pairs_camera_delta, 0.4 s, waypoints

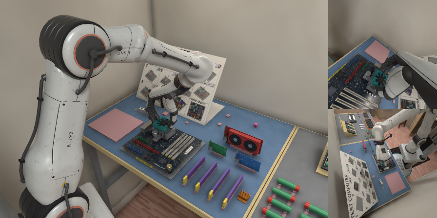R -3 48 964, 5 83 55, -78 -32 54, 55, tips 21 29 177, 33 105 178, 9 106 178, -14 61 79, -31 60 72. Base. Camera 667, -4 -83 -56

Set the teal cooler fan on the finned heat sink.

position x=+2 y=+11 z=+6 rotation rx=+0.5 ry=-0.8 rz=+0.6 grip=-15 thumb thumb_x=+0 thumb_y=+15 thumb_z=-3 index index_x=-1 index_y=-8 index_z=-2 middle middle_x=+0 middle_y=-6 middle_z=-1 ring ring_x=+0 ring_y=+0 ring_z=+0 little little_x=+1 little_y=+0 little_z=+0 | base forward=+0 left=+0 turn_left=+0.0
